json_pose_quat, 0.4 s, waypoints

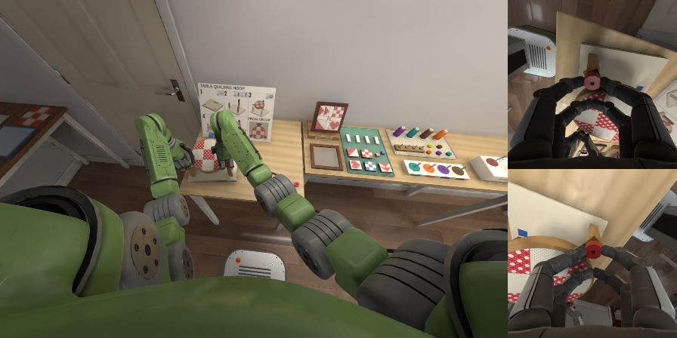R 510 188 990, -6 12 -99, -88 -47 0, 18, tips 18 -15 146, 18 19 146, -18 6 141, -18 -4 141. L 499 352 991, 6 -20 -98, 97 24 1, 18, tips 18 17 146, 18 -18 146, -18 -5 141, -18 5 141. Base. Camera 101 9 1663, 51 5 -86, 10 -99 0
{"right": {"position": [0.510, 0.188, 0.990], "rotation": [0.035, -0.856, 0.512, 0.058], "gripper": 0.018, "thumb": [0.018, -0.015, 0.146], "index": [0.018, 0.019, 0.146], "middle": [-0.018, 0.006, 0.141], "ring": [-0.018, -0.004, 0.141]}, "left": {"position": [0.499, 0.352, 0.991], "rotation": [0.086, 0.612, 0.784, -0.060], "gripper": 0.018, "thumb": [0.018, 0.017, 0.146], "index": [0.018, -0.018, 0.146], "middle": [-0.018, -0.005, 0.141], "ring": [-0.018, 0.005, 0.141]}, "base": [0.000, 0.000, 0.000]}

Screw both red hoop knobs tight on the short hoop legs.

{"right": {"position": [0.524, 0.186, 0.991], "rotation": [0.100, -0.546, 0.829, 0.064], "gripper": 0.003, "thumb": [0.018, 0.008, 0.135], "index": [0.018, -0.014, 0.130], "middle": [-0.018, -0.013, 0.131], "ring": [-0.018, 0.015, 0.131]}, "left": {"position": [0.485, 0.353, 0.989], "rotation": [0.023, 0.894, 0.445, -0.040], "gripper": 0.003, "thumb": [0.018, -0.007, 0.136], "index": [0.018, 0.014, 0.130], "middle": [-0.018, 0.013, 0.132], "ring": [-0.018, -0.012, 0.132]}}
